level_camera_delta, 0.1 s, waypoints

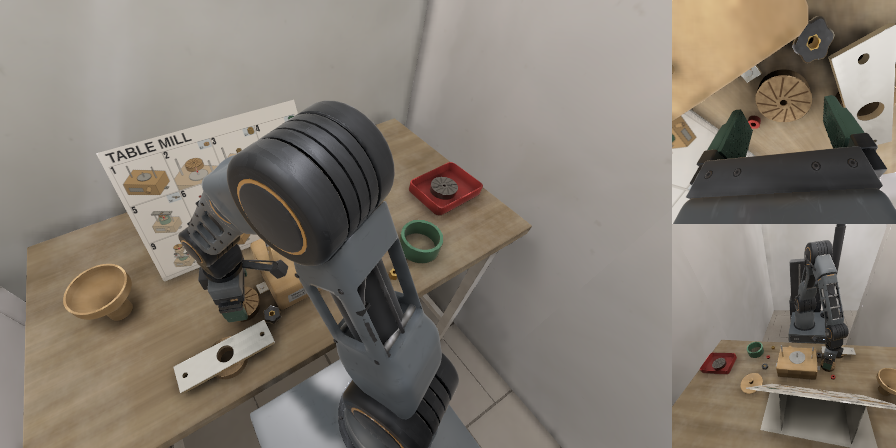R -203 606 327, 0 100 0, 18 0 -98, 89. Base. Camera 662, 0 76 65, 100 0 0

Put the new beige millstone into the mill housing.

R501507500500500500500 B500500500
